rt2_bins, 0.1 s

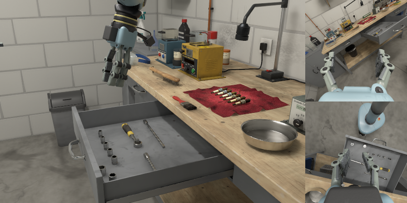R 267 -455 340, -28 18 -94, 46 89 3, 37. L 567 352 309, 38 -91 -17, -86 -28 -43, 104. Camera -372 -862 557, 86 38 -35, 40 -92 -1

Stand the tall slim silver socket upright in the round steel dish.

0 121 126 120 132 137 121 165 128 128 128 128 128 128 0
